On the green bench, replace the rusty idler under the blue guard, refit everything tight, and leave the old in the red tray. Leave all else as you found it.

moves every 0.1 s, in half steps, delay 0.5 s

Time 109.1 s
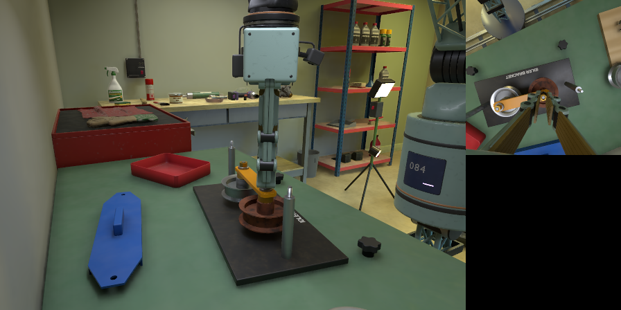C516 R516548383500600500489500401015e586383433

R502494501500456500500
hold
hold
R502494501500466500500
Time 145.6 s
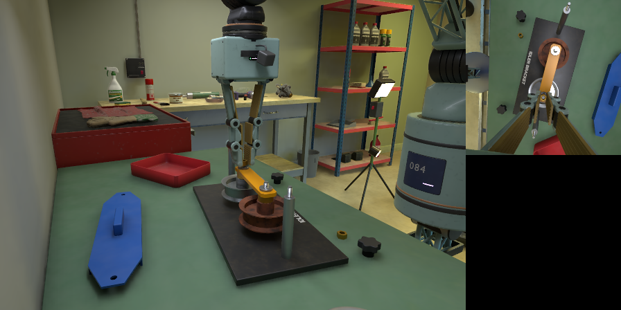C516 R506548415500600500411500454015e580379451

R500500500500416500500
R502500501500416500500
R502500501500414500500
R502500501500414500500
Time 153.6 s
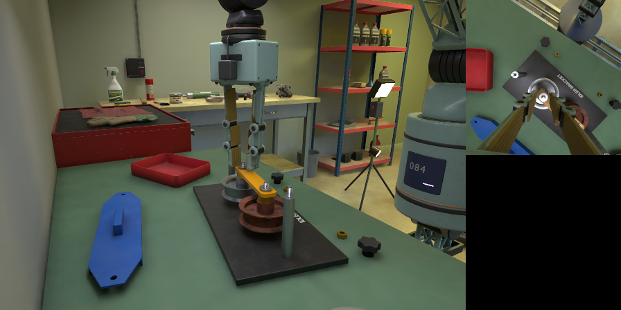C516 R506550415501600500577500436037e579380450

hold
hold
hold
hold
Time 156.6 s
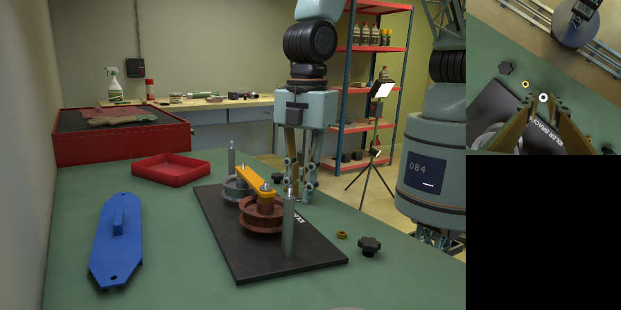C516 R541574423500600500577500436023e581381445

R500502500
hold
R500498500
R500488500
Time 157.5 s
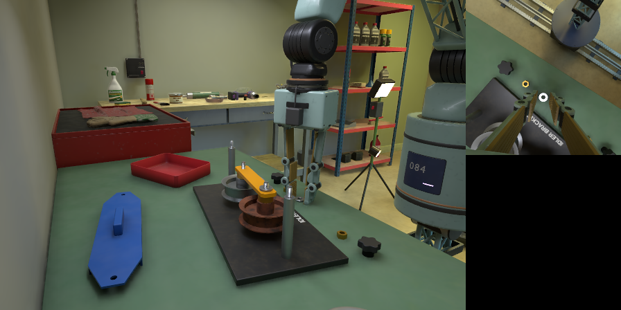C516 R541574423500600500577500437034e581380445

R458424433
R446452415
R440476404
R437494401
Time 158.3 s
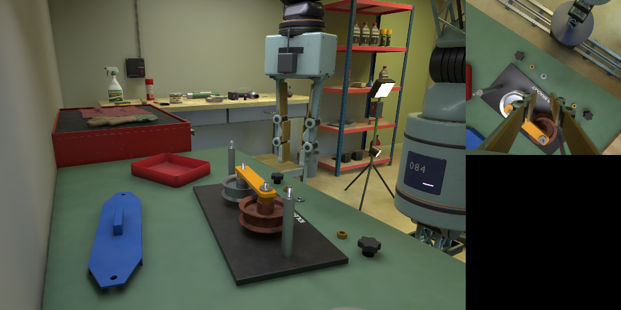C516 R534547412500600500577500437037e595369448

R484524476
R498524495
R500516500
hold
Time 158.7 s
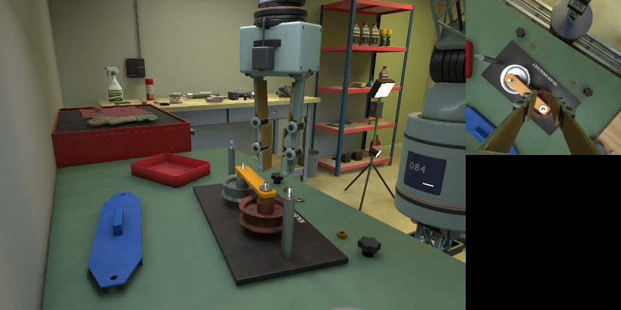C516 R521545392501600501577500437037e589379437

R500504500
hold
hold
R501502498500500500463
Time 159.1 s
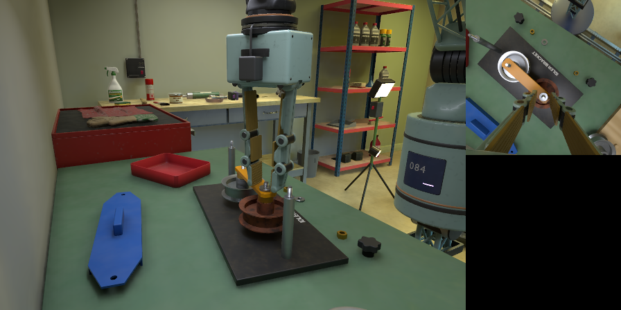C516 R516549383501600501577500437037e585384432

hold
hold
R500502500
hold
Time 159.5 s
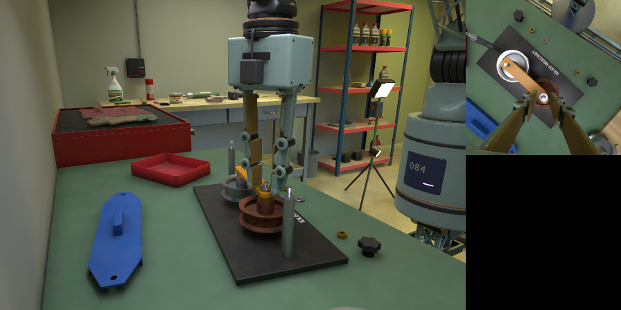C516 R516550383500600500577500437037e585384433

hold
hold
hold
hold
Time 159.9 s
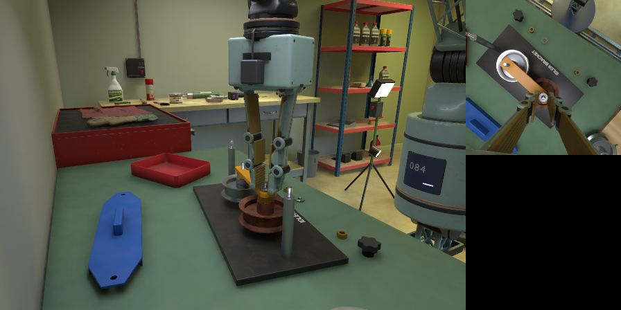C516 R516550383500600500577500437024e585384432

hold
R500496500
R500490500
R500480500
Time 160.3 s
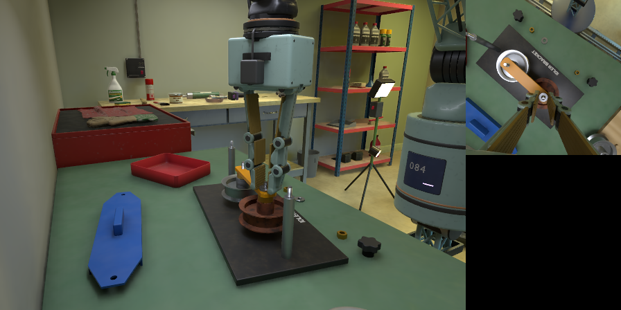C516 R516550383500600500577500437023e585384433

R502470501
R511460505500494500500
R526456511500488500500
R553468519500482500500
R577488529501476498500
R591512535501474498500
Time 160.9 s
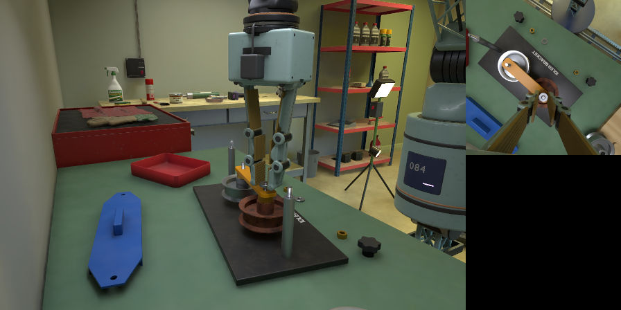C516 R516548383500600500577500437023e586383433

R595530537502474496500
R586552533502474496500
R573572528502474496500
R553590519502474496500
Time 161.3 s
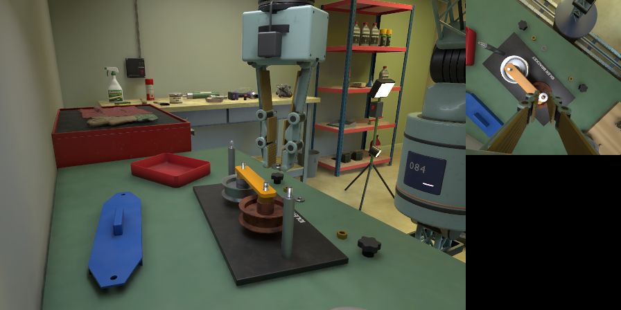C516 R523540386499600499583500445023e592376437

R535598514501474498500
R520592508501478498500
R509574504500486500500
R502550501500494500500
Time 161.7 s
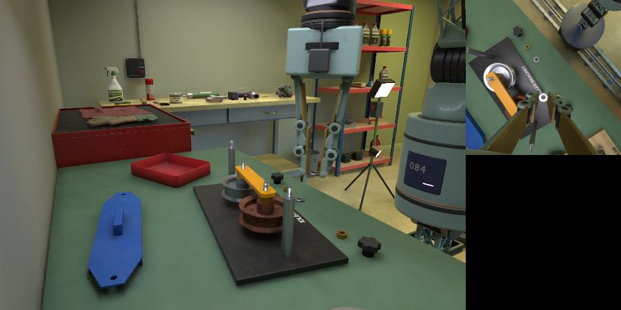C516 R540546393499600499591501460023e600370439

R500532500
R502516501
R500510500
hold
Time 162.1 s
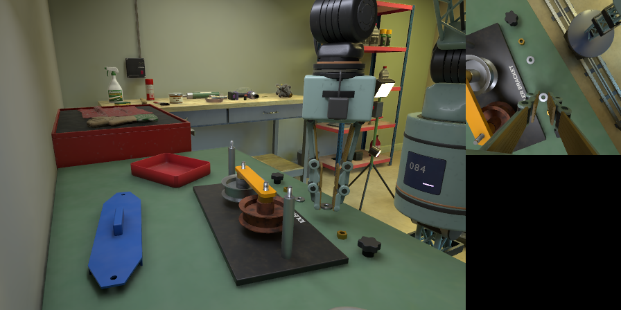C516 R549567396500600500598500478023e593378432

hold
R500502500500500500511
hold
hold
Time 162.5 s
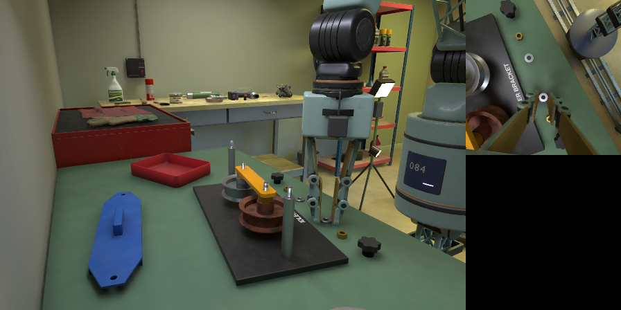C516 R549574396500600500598500480023e589383428

hold
R500500500
R500494500
R498482499500498500510
R496456498500494500500
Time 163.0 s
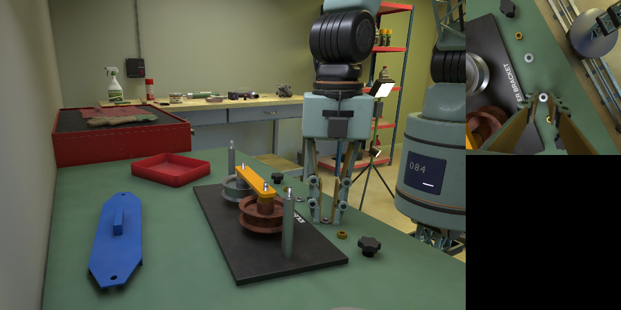C516 R549574396500600500598500480028e589383428

R493434501500488500500
R480416502500480500500
R464410503500476500500
R444418505501474498500
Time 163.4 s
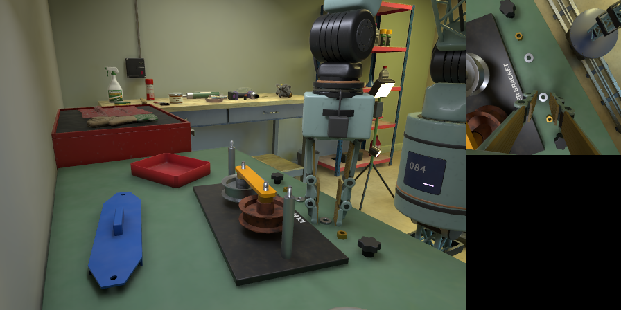C516 R549574396500600500598500480034e589383428

R426432507501474498500
R411454507501474498500
R402468507502474501500
R399486509502474501500
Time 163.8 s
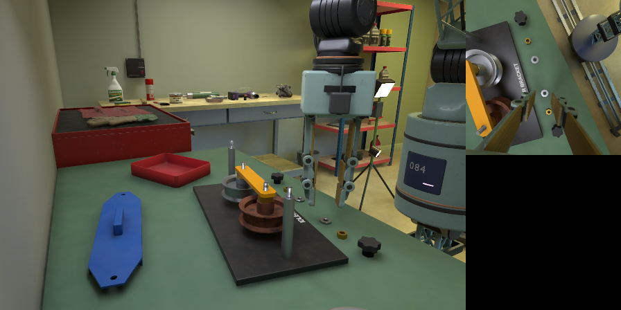C516 R548564396500600500599500486044e595375434

R404500508501474503500
R425518508499478502500
R450530506498484504500
R476536501
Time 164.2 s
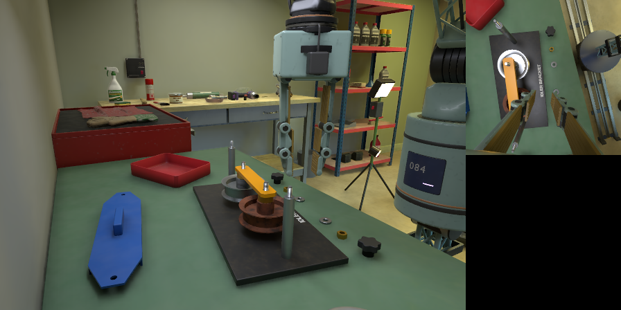C516 R533546397501600499600499507044e595372441

R491532501500498504500
R499522502
R500514500
R500506500
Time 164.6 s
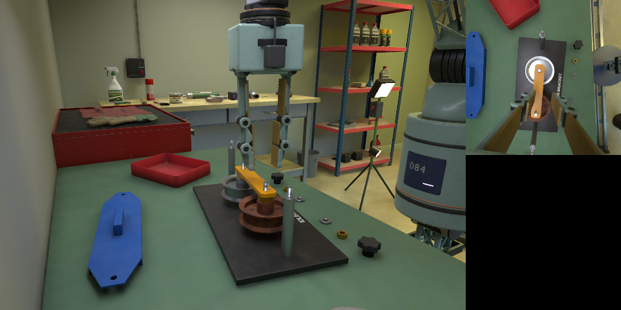C516 R514545399502600500597498525044e585378443

R500504500
hold
R500500500500500500460
R500500500500500500460
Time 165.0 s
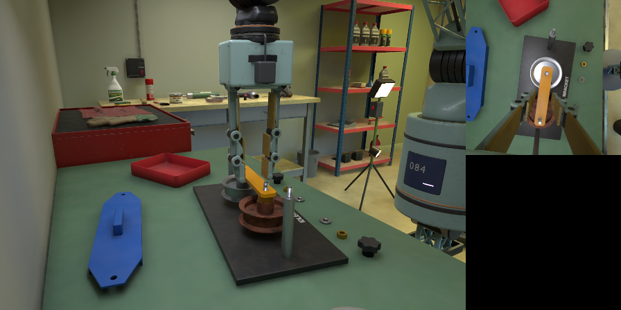C516 R511551399501600500596499528044e581382441

R500500500500500500460
hold
R500500500500500500467
hold
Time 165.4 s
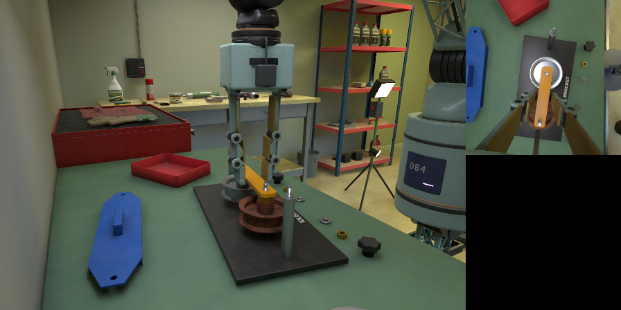C516 R511552399500600500596500528044e581382441

hold
hold
hold
hold
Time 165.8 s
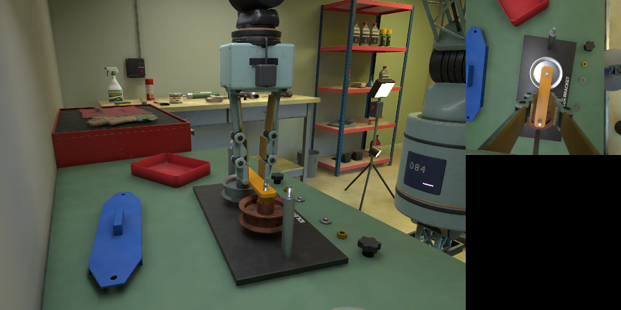C516 R511552399500600500596500528030e581382441

R500494500
R500484500
R500470500
R498460499
R485456494
R464460487
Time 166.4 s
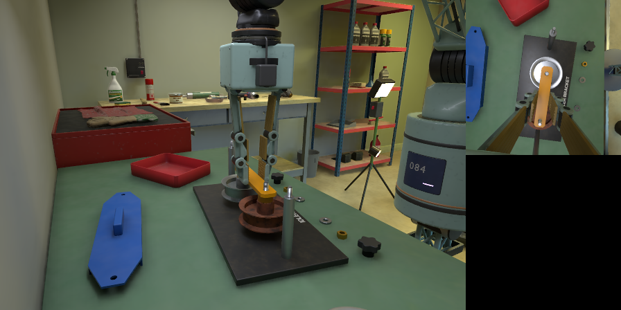C516 R511552399500600500596500528029e581382441

R434476477
R409496469
R398514465
R398526465
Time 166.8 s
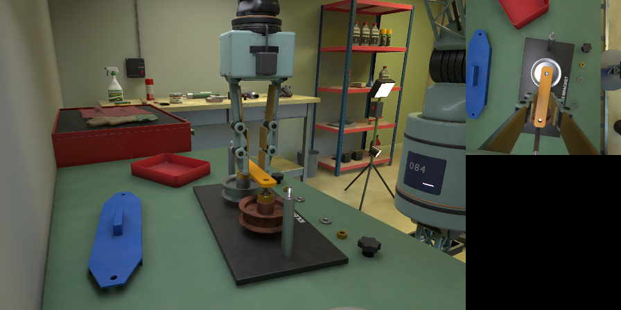C516 R511547399500600500596500528029e583380442

R404544465
R415562470
R432584476
R451594482
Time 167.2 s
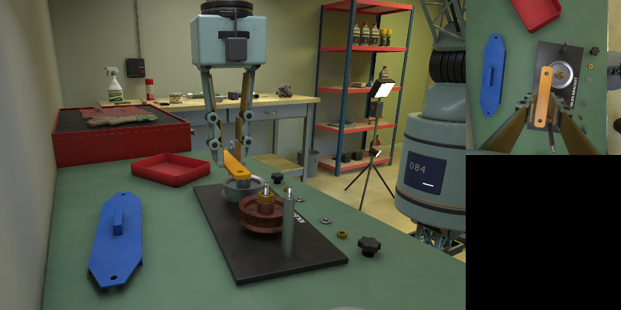C516 R499542395501600501596498528029e578385441

R473590491
R489576495
R498554499
R500534500
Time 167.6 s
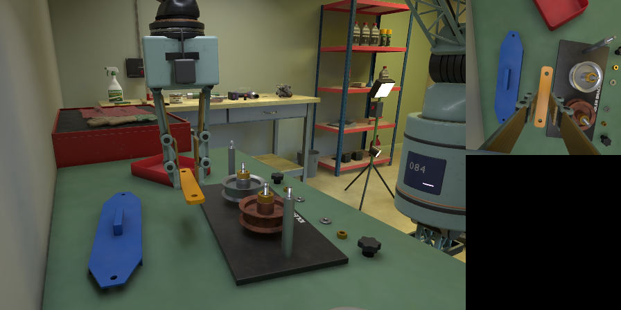C516 R477552387502600501596497528029e564403436

R502516501
R500508500
R500504500
hold
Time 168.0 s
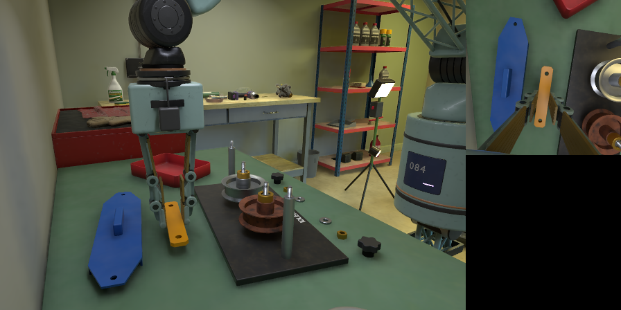C516 R472568386501600500596499528029e556417432

hold
R500502500500500500511
hold
hold
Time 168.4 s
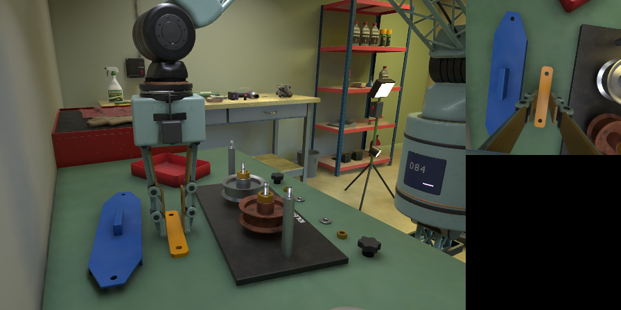C516 R472574385500600500596500528029e555419431

hold
hold
hold
R500496500
R500484500
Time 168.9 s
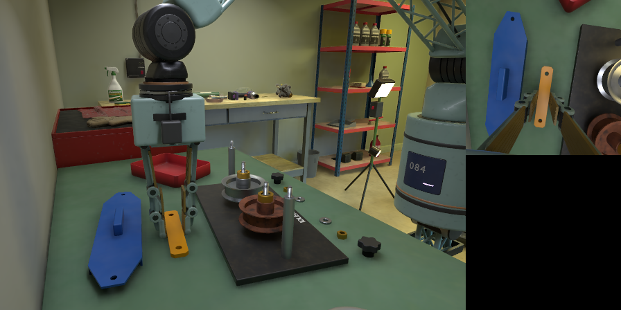C516 R472574386500600500596500528033e555419431

R502464501500504500500
R504442502500508500500
R509424499500514500500
R516408498500522500500
R531404498501526498500
R546408497501526498500
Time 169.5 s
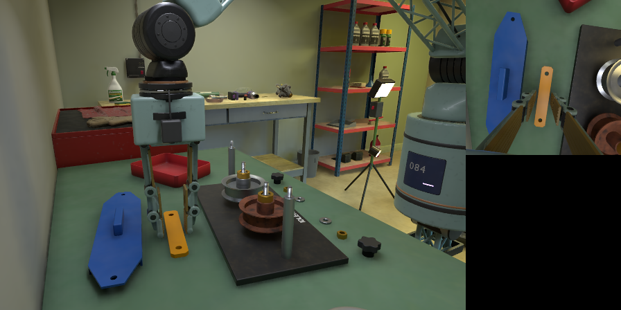C516 R472573385500600500596500528041e555418431

R564426496501526498500
R584446495501526498500
R595470494502524496500
R602488494502524496500
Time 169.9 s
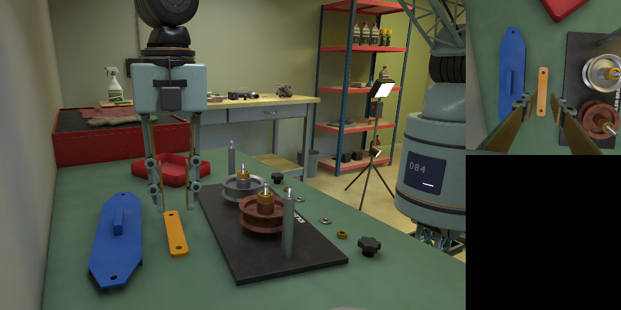C516 R474558385499600499598501518041e561408434

R602506494502526496500
R601518496502526496500
R586530496502522496500
R557542497502516496500
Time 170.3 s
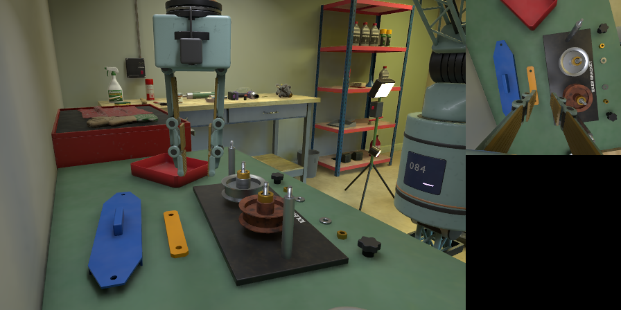C516 R486542385498600499600502499041e573393436

R530550499500510496500
R511552500
R503540499
R500526500501500498500
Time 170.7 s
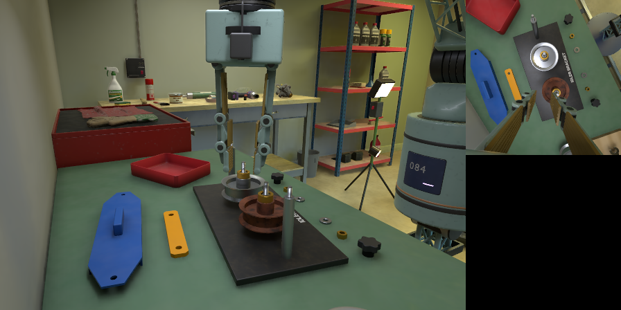C516 R507542384498600499598502480041e584383435

R500514500
R500506500
hold
R500500500500500500460
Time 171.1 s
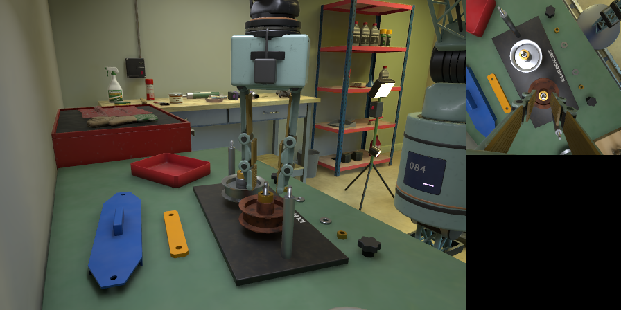C516 R516551384499600500596501472041e585384432

hold
hold
hold
hold
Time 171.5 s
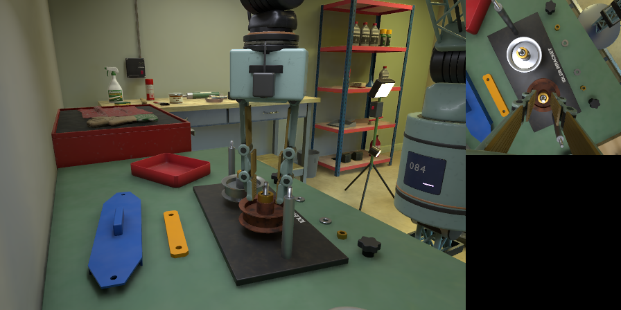C516 R516555383500600500596500472041e583386431

hold
hold
hold
R500494500
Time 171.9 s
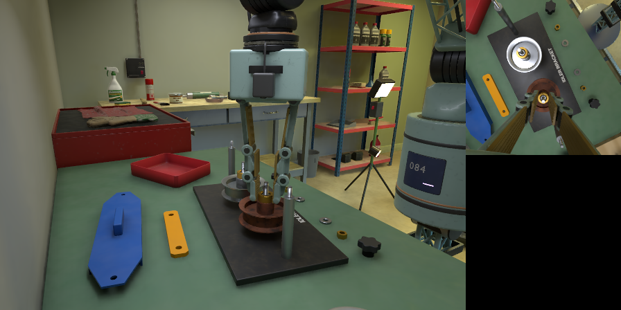C516 R516555383500600500596500472028e583386431

R500488500
R500476500
R500468500
R500460500
